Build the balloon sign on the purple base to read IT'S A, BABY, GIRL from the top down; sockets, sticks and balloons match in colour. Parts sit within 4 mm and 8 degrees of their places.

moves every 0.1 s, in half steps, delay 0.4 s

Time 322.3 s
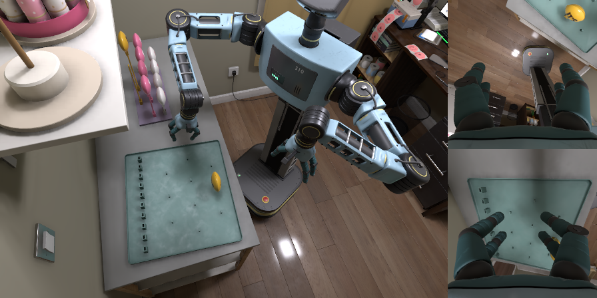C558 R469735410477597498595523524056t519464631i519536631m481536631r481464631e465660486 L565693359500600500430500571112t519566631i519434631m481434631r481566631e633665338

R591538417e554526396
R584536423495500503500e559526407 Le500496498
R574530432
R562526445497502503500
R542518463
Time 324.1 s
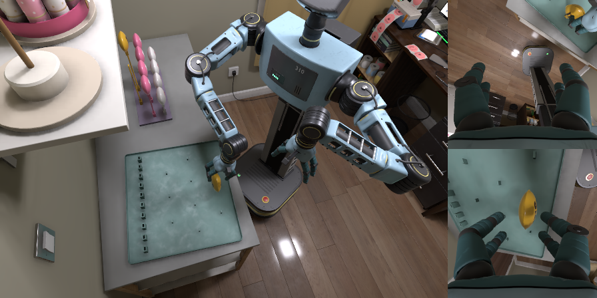C558 R505751375475597495594526521056t519464631i519536631m481536631r481464631e484672442 L565693359500600500430500571112t519566631i519434631m481434631r481566631e634665339

R499522502
R497542503
R497554503
R497560505498500499500
R497556505i500500501m500499500r500501500
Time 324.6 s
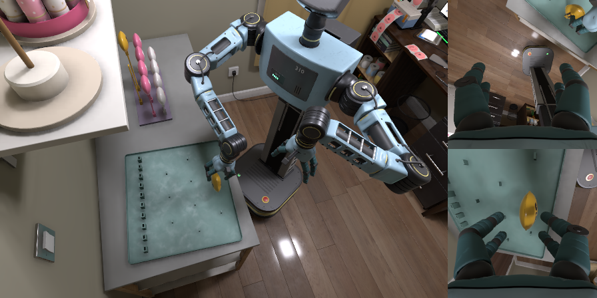C558 R504751375475597495594526521056t519464631i519536631m481536631r481464631e484672442 L565693359500600500430500571112t519566631i519434631m481434631r481566631e634665339

R499544504t500504500i500494500m500494500r500506500
R499532502i500496500m500496500r500504500
Ri500495500m500495500r500505500
Rt499500500i500499500m500499500r500501500
R501500504t499500500
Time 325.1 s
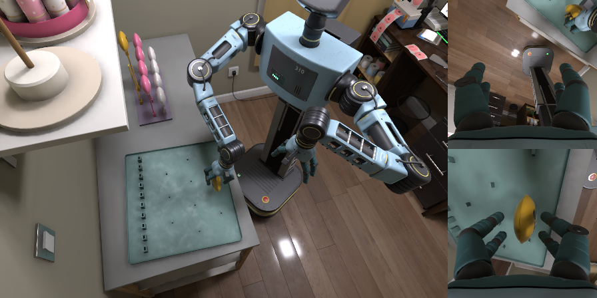C558 R503762376475597495594526521056t519464631i519536631m481536631r481464631e486678442 L565693359500600500430500571112t519566631i519434631m481434631r481566631e634665339

R501500504t500505500i500495500m500495500r500505500
hold
hold
Rt500505500i500495500m500495500r500505500
Rt500505500i500495500m500495500r500505500
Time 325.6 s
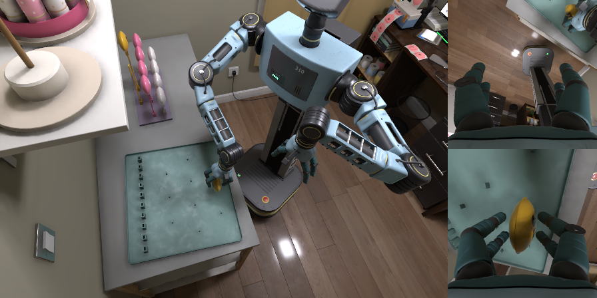C558 R503767376475597494594526521048t518467631i519532631m481532631r481468631e487681442 L565693359500600500430500571112t519566631i519434631m481434631r481566631e634665339

Rt500505500i500495500r500505500
Rt500501499i500497499m500497499r500503499
Rt500504499i500492498m500492498r500508498
Rt500507497i500487496m500487496r500512496
Rt500508498i500487496m500487496r500513496
